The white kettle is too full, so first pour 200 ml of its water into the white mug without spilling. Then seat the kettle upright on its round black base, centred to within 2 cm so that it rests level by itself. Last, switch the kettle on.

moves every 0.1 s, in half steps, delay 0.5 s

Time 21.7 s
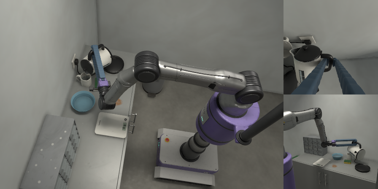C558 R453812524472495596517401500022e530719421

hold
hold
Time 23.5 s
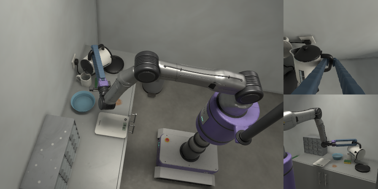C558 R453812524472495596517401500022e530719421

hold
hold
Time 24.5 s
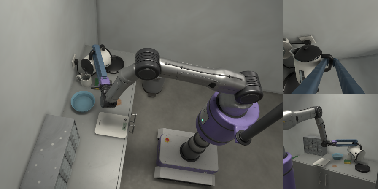C558 R456815528471503596526404511022e532710426

R512490509
hold
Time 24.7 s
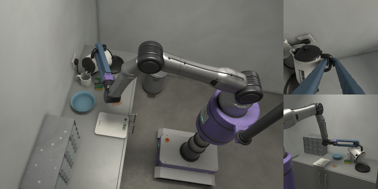C558 R460816532471510595531407520022e534703429

hold
R502492499499500503500
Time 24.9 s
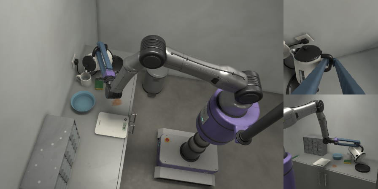C558 R462815535470514594536410525022e536699432

hold
hold
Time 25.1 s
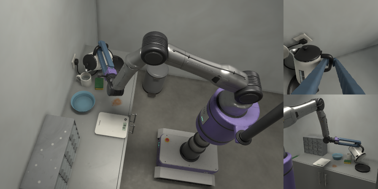C558 R463815537470517594538412528022e537697433

hold
hold
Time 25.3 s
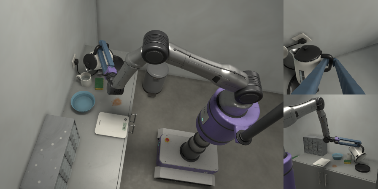C558 R463815537471517594538411527022e536698432

R506490506495500504500
R513486512490500508500
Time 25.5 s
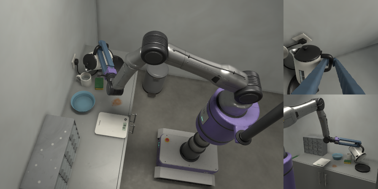C558 R463815537471517594539412528022e537697433

R521484524483500511500
R528486530479502512500
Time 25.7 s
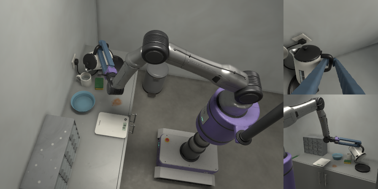C558 R463815537471517594538412528022e537697433

R534488537476504517500
R543492542475506520500
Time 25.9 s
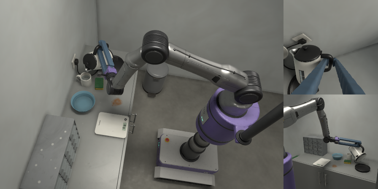C558 R463816537471518594539413529022e537696433

R550500544474508522500
R556506544474510522500
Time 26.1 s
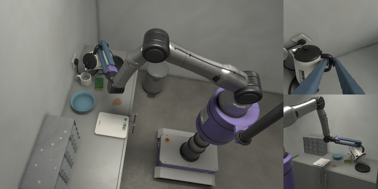C558 R464815539470521593542415533022e540690436

R560512542474512522500
R562518543473514520500
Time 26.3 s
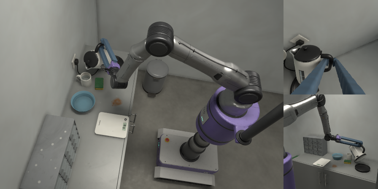C558 R467814542468528591547421540022e544683441

R565518545471514521500
R566520542472514523500
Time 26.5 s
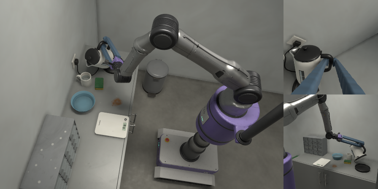C558 R473815548467535587555432549022e548677447

R567520540473514525500
R567526540472516523500
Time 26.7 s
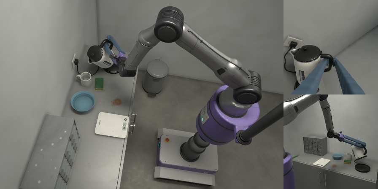C558 R477817552466539585561440552022e552673453

R569532537473516525500
R568536531475516524500
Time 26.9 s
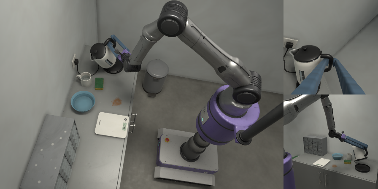C558 R484820556467545583567449554022e556669459

R559542521480512520500
R543546514486510514500
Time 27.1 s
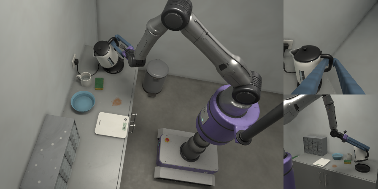C558 R490823561466550580573461556022e560667465

R524542506489508510500
R511530500490506508500
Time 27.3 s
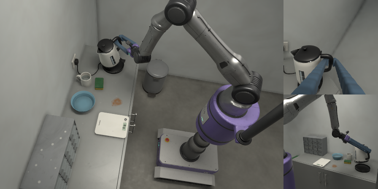C558 R497827565465554577579473555022e564665472

R503510497492502507500
hold
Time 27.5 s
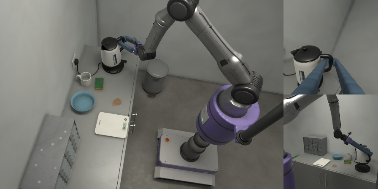C558 R504832568464557574583484553022e566667478

hold
hold
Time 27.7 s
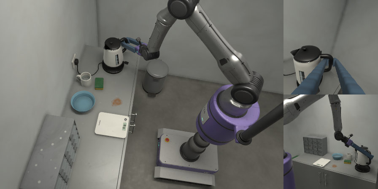C558 R508839570464558573585488551022e565671481

hold
hold
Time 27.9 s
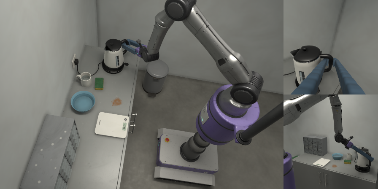C558 R508842570466559573586489550022e564673481

hold
hold
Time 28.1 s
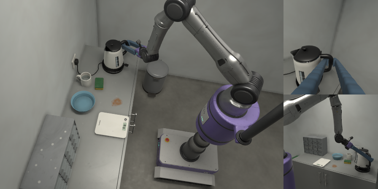C558 R508842570465559573586490550022e564673482

R501488497
hold
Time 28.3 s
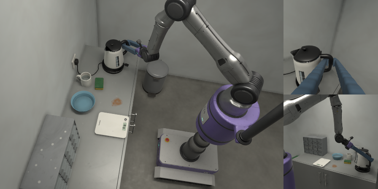C558 R508842570465559573586489550022e564673482

hold
hold
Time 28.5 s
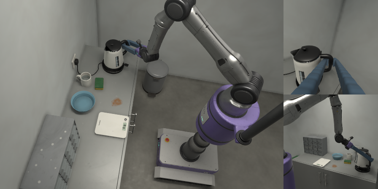C558 R508842570465559573586489550022e564673482

R504502499495502508500
R506510498
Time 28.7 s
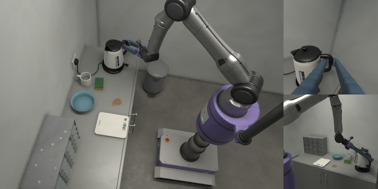C558 R508842570465559573586489550022e564673482

R504514499495502508500
R503512497493502509500
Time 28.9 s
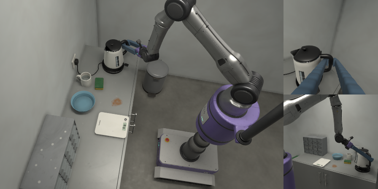C558 R508842570465559573586489550022e564673482

R503510497
R503506497
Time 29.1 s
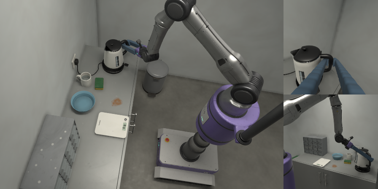C558 R508842570465559573586490550022e564673482

R502506499
R501506497
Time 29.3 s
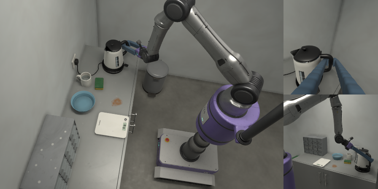C558 R508845570465558573587491549022e562676483

R501500497493500509500
R504496499494500506500
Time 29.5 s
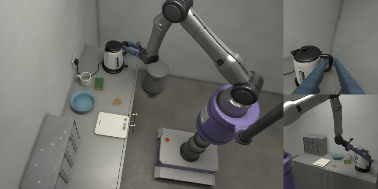C558 R509847570465558573587492548022e562678483

hold
hold
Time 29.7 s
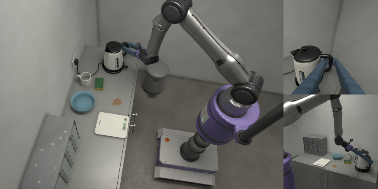C558 R509849570465559573587492548022e561679484

R501494497
R504496499
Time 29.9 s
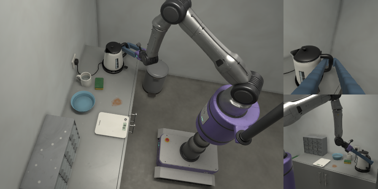C558 R508850570464558573587493549022e561680485

hold
hold
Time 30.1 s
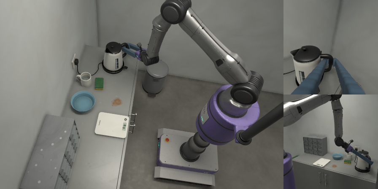C558 R509850570464559573587493549022e561680484

R501492497
hold
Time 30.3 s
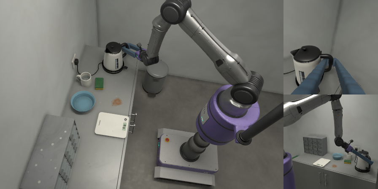C558 R508850570464558573587493549022e561680485

hold
R502492499
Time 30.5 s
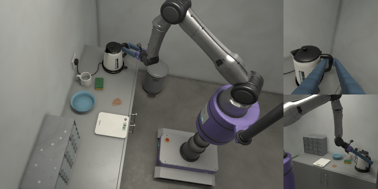C558 R509850570464558573587494549022e561681485

hold
R503492497
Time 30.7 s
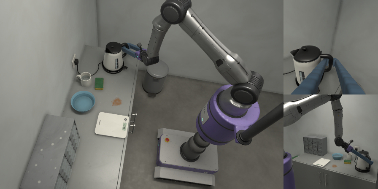C558 R509850570464559573587494549022e561680485

hold
hold
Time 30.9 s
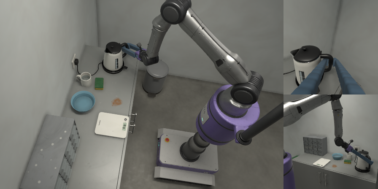C558 R509850570464559573587493549022e561680484

hold
R501496502500500500516
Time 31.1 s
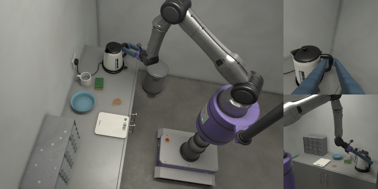C558 R509850570464559572587493549022e561680485

hold
hold
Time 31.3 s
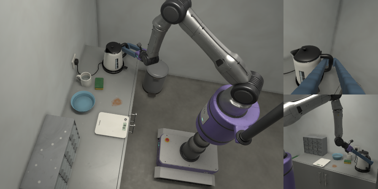C558 R509850570464559573587493549022e561680484

hold
R503498497
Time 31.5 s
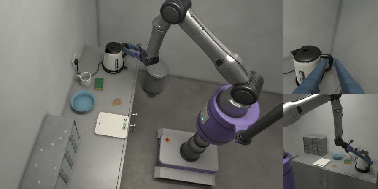C558 R509850569464559573587493549022e561680484

hold
R502498499
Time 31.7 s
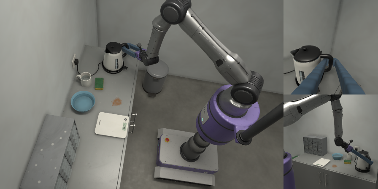C558 R508850570465558573587492548029e560681484

R503506501
R503514501
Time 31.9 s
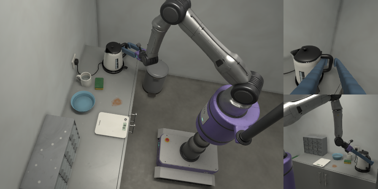C558 R509850570464558573587493548038e561680484

R507504491
R513486478
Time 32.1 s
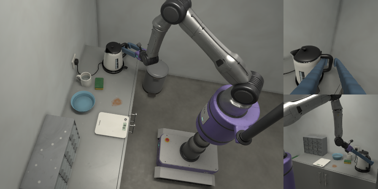C558 R509850569464559573587493548038e561680484

R521468463
R524464455498498501495
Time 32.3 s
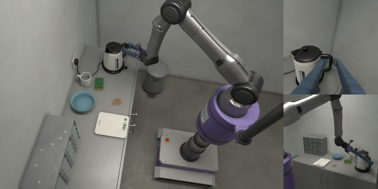C558 R509850570464559573587493548038e560681484

R522470450
R520482442499496503481
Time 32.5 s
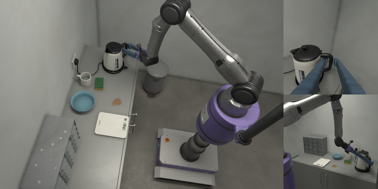C558 R509852570464559573587493548038e560682484

R512506428499490503500
R505526420498486505482
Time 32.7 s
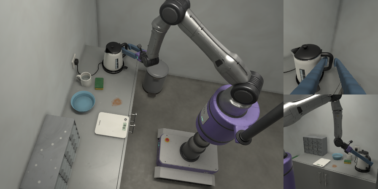C558 R510850567464559573587493549038e560679482

R501540421496484506500
R500546428496484506500
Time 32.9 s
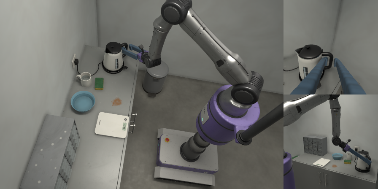C558 R513846561463559572587494549033e561675479

R498552454497488503500
R496554484499494503500
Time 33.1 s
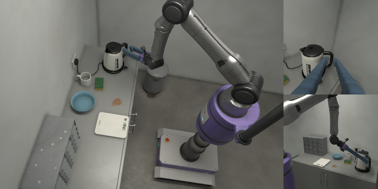C558 R514846552460559570585495553017e560675477

R494548502
R496538508
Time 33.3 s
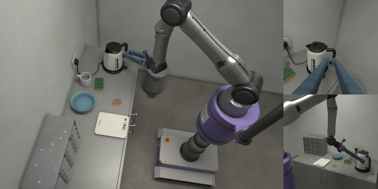C558 R514851544455559567582498557000e556680476

R498520507
hold
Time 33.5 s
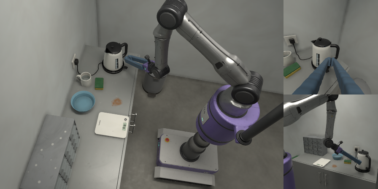C558 R514855539452559565580499560000e553686476

hold
hold
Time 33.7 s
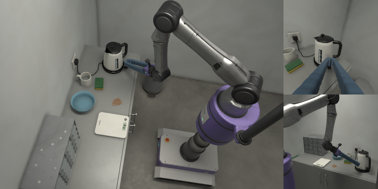C558 R514861538451559564579499561000e551693477

hold
hold
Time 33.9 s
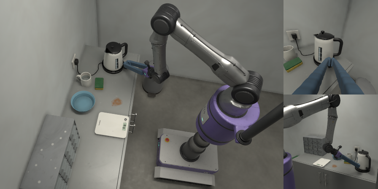C558 R513865539450559564579500561000e550696479

hold
R503498501
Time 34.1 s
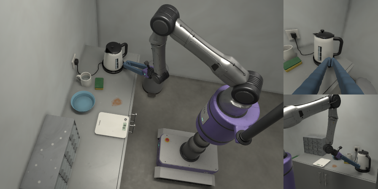C558 R513865539450559564579500562000e550696479

hold
hold
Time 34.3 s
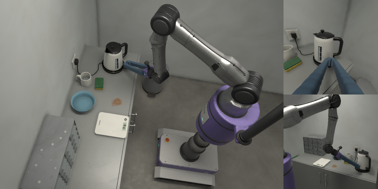C558 R513865539450559564579500562000e550696479

hold
R502508499
